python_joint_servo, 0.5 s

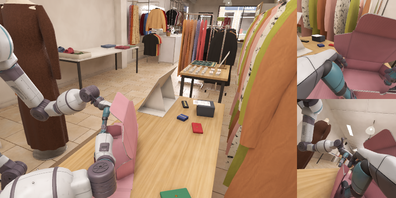R joints 63 32 -34 78 125 -76 -80, 704 -79 66, -13 71 -69, -2 69 72, 33, tips 24 21 138, 24 95 139, 8 54 93. L joints 40 19 -15 116 25 -61 53, 733 79 71, 24 -64 -73, -96 -26 -9, 103, tips 21 9 153, 31 -111 155, 4 -117 154. Torso joints 418. Base. Camera 885 -743 581, 0 92 -38, 100 1 4
right.servo_j([1.100, 0.562, -0.599, 1.361, 2.186, -1.334, -1.402])
right.gripper.move(0.033)
right.move_thumb(0.024, 0.021, 0.138)
right.move_index(0.024, 0.095, 0.139)
right.move_middle(0.008, 0.054, 0.093)
left.servo_j([0.690, 0.332, -0.258, 2.022, 0.433, -1.068, 0.917])
left.gripper.move(0.103)
left.move_thumb(0.021, 0.009, 0.153)
left.move_index(0.031, -0.111, 0.155)
left.move_middle(0.004, -0.117, 0.154)
torso.move(0.418)
base.move(0.000, 0.000, 0.000)

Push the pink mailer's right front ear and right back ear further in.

right.servo_j([1.167, 0.566, -0.567, 1.185, 2.212, -1.472, -1.464])
right.move_thumb(0.023, 0.021, 0.139)
left.servo_j([0.690, 0.330, -0.258, 2.019, 0.435, -1.070, 0.920])
left.gripper.move(0.100)
left.move_thumb(0.022, 0.007, 0.153)
left.move_index(0.030, -0.114, 0.155)
left.move_middle(0.006, -0.113, 0.154)
